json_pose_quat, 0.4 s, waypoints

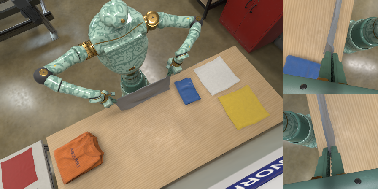R 351 -231 1112, 1 37 -93, 100 -1 1, 5. L 351 217 1111, 0 -37 -93, -100 1 0, 3. Base. Camera 814 -129 2189, -36 8 -93, 44 89 -9
{"right": {"position": [0.351, -0.231, 1.112], "rotation": [0.130, -0.697, -0.691, -0.137], "gripper": 0.005}, "left": {"position": [0.351, 0.217, 1.111], "rotation": [0.132, 0.692, -0.697, 0.133], "gripper": 0.003}, "base": [0.000, 0.000, 0.000]}

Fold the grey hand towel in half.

{"right": {"position": [0.348, -0.241, 1.112], "gripper": 0.007}, "left": {"position": [0.348, 0.208, 1.111], "rotation": [0.133, 0.692, -0.697, 0.132], "gripper": 0.000}, "base": [0.003, 0.008, -0.002]}
